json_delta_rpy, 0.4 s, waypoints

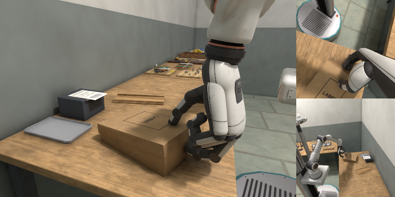R 353 531 63, 69 -6 -72, -72 6 -70, 49, tips 21 30 177, 34 99 178, 9 101 177, -14 59 85, -30 57 77. Base. Camera 202 903 283, 54 -78 -33, -82 -57 1

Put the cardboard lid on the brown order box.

{"arm": {"position": {"x": 2.6, "y": 0.0, "z": -4.3}, "rotation": {"roll": -0.2, "pitch": -2.2, "yaw": 0.0}, "grip": 0.30, "thumb": {"thumb_x": 0.0, "thumb_y": 7.2, "thumb_z": -1.0}, "index": {"index_x": 0.0, "index_y": -2.3, "index_z": 0.0}, "middle": {"middle_x": 0.0, "middle_y": -3.1, "middle_z": 0.0}, "ring": {"ring_x": -0.6, "ring_y": 0.4, "ring_z": 0.7}, "little": {"little_x": 0.7, "little_y": -0.2, "little_z": 0.0}}, "base": {"forward": 0.0, "left": 0.1, "turn_left": 0.0}}
